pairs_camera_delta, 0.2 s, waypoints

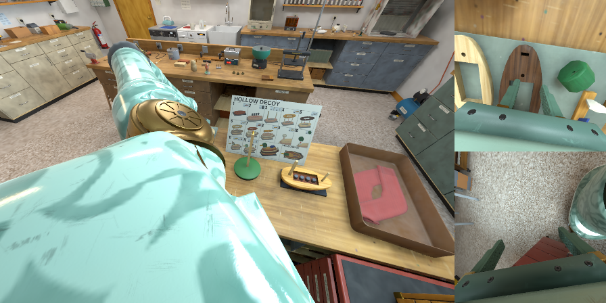R 105 798 293, -25 87 42, -25 -48 84, 110. L -179 -53 817, -1 67 75, -28 71 -64, 42. Base. Head 69 48. Camera 1483, 0 -66 -75

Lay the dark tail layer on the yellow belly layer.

R: position x=+0 y=+0 z=+0 rotation rx=+0.3 ry=+0.2 rz=-0.2 | L: position x=+0 y=+0 z=-1 rotation rx=+0.0 ry=+0.1 rz=-0.1 | base forward=-10 left=+8 turn_left=+5.3 | head pan=-0.6 tilt=+0.1
